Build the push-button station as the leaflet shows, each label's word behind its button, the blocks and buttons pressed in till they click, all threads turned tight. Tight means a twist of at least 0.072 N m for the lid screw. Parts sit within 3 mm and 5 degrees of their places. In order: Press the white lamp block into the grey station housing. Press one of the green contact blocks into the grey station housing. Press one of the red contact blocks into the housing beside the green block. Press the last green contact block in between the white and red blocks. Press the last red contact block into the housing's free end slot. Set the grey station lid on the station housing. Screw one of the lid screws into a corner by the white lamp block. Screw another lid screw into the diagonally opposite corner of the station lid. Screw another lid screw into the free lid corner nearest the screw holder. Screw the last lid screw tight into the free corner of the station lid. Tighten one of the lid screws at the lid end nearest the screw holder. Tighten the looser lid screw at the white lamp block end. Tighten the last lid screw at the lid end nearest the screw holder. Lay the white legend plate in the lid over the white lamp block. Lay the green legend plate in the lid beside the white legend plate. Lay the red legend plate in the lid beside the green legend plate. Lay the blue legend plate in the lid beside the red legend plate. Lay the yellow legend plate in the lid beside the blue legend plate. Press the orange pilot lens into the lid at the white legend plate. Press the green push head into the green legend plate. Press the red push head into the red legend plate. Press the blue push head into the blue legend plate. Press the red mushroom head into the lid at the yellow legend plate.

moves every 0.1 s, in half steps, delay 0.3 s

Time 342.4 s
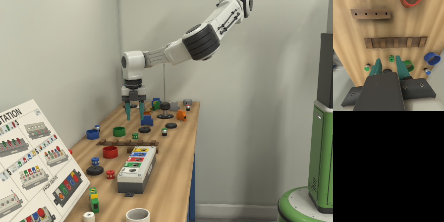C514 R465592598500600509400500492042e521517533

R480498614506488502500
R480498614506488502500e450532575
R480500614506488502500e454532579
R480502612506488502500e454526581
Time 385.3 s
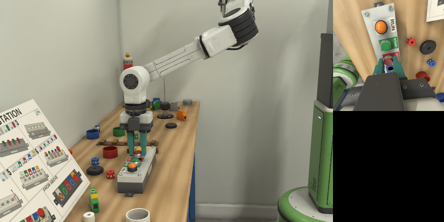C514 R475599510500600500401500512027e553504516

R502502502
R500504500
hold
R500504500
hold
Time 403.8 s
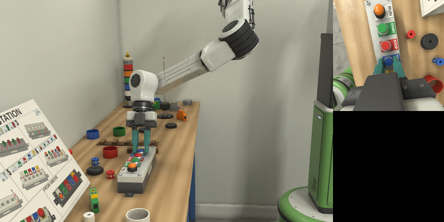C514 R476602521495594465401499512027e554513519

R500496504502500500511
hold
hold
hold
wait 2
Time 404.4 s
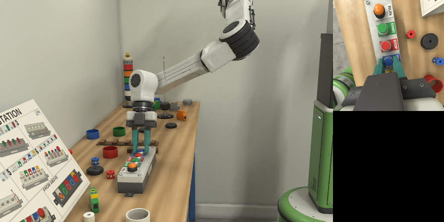C514 R476602521495594466401499512030e554513519

hold
hold
R500480500
R498462500500502500515
R484450504500510500500
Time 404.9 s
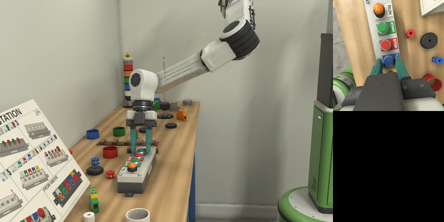C514 R476601521495594466401499512038e554512519

R464448511500522500500
R434458519500538500500
R413472528500550498500e442474505
R403484532500558500500
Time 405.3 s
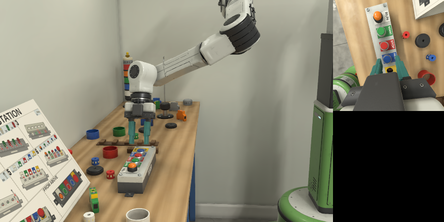C514 R470590523491594467403499524050e553506517

R401492534500564500500
R401496532500568500500
R403500534500568500500
R403504532500566502500
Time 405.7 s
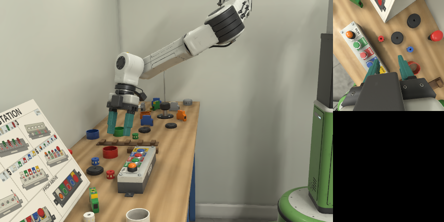C514 R452587529480594472419500559053e539500519

R405508532502562502500
R413512530500550500500
R422516524500538500500
R438522517500526500500
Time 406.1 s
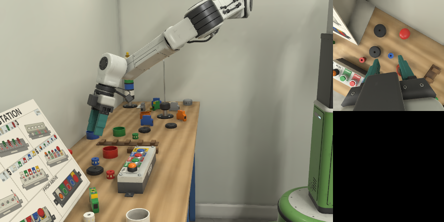C514 R431589536469594486456499590053e524497525

R452524511500514502500
R470524507
R484520500
R494510498
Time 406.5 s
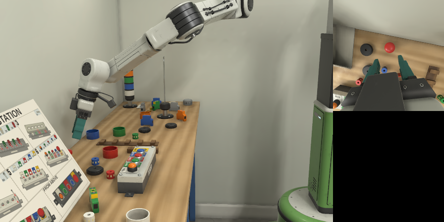C514 R416594541467594493476499597053e512499533

hold
hold
hold
hold
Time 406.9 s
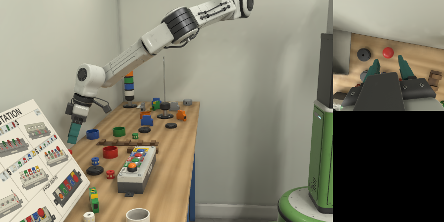C514 R414596541467594492476499597053e510501535

R494522498
R486542496500502500500
R482550498
R484544496498500500500
R488534498
R492522498
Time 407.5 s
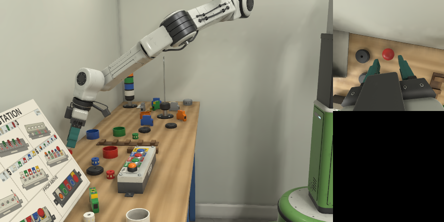C514 R412602540467594493477499597053e507507540

R496514498
R496508500
hold
R500500500
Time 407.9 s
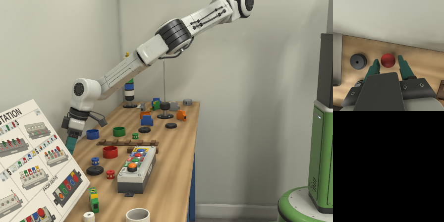C514 R410609540467594492477500597053e504511544

R502500500500500500460
R502500500500500500460
R500500500500500500460
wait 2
R502498500500500500460
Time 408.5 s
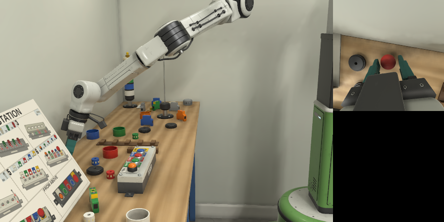C514 R410610540467594492477500597053e504512545

R502498500500500500490
R500498498500500500490
R500500500500500500490
hold
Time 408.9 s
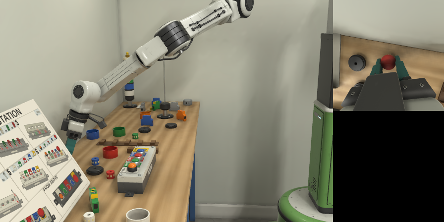C514 R410610540467594492477500597038e504511545

hold
R500498500
hold
hold
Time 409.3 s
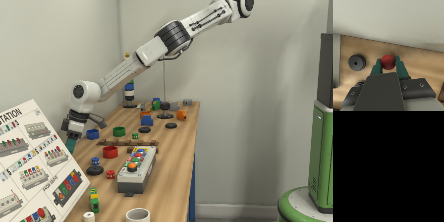C514 R410610540467594492477500597038e504512545

hold
R500480500
R500460500e510480482
R500440498500498500500
R506428500500494500500
R524416495500482500500
R548416495502466500500
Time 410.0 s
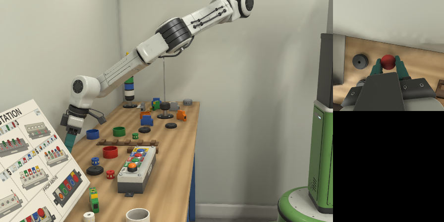C514 R410600539467594492476500597038e505507541

R574434492502452500500e557460447
R594456490500446498500e571498450
R604472488500440498500e577518456
R606484488500436500500
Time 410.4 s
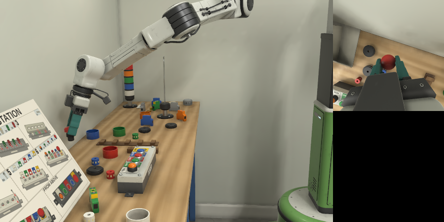C514 R422584538470594483450500587038e514496531

R608492488500436500500
R610498490500436500500
R612502490502438498500
R610506492502444498500e566522483
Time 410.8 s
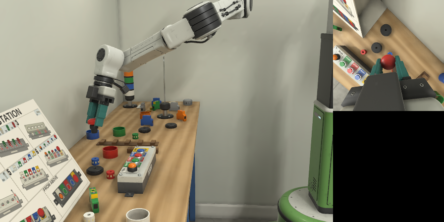C514 R442581535479594472420500560038e530498522

R602512492500454498500e564524487
R590516494500464498500e560524491
R572520494500478500500e550516493
R554524497500488500500e540512495
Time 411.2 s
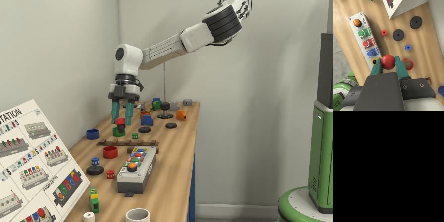C514 R467582533493594466402500520038e544502518

R532524499e524514499
R516522500
R506512500
R502504500
